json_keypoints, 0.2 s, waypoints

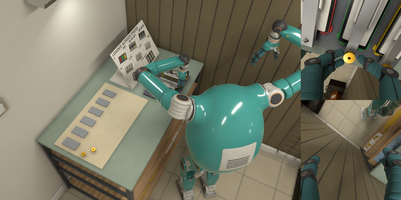R 267 -350 1153, 0 0 -100, 0 100 0, 126, tips 0 -75 146, 12 74 147, -12 74 147. L 437 78 862, 1 -1 -100, 92 -39 1, 27, tips 0 23 145, 12 -22 147, -12 -21 146. Base. Camera -711 571 2262, 60 -15 -79, -23 -97 0
{"right": {"points": [267.2, -349.5, 1273.0, 267.3, -422.6, 1153.0, 267.2, -276.5, 1152.9], "thumb": [0.0, -74.9, 145.6], "index": [11.5, 73.6, 146.7], "middle": [-11.5, 73.6, 146.7]}, "left": {"points": [435.3, 78.7, 982.1, 458.2, 68.3, 862.4, 414.9, 86.8, 861.8], "thumb": [0.0, 22.7, 145.1], "index": [11.5, -21.6, 146.8], "middle": [-11.5, -21.5, 146.2]}, "base": [0.0, 0.0, 0.000]}

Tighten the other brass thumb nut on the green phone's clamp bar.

{"right": {"points": [267.3, -350.0, 1273.0, 267.3, -423.1, 1153.1, 267.3, -277.0, 1153.0]}, "left": {"points": [435.6, 79.5, 981.4, 459.6, 81.0, 861.5, 412.9, 76.6, 861.3], "thumb": [0.0, 22.3, 145.1], "index": [11.5, -21.4, 146.7], "middle": [-11.5, -21.6, 146.2]}}
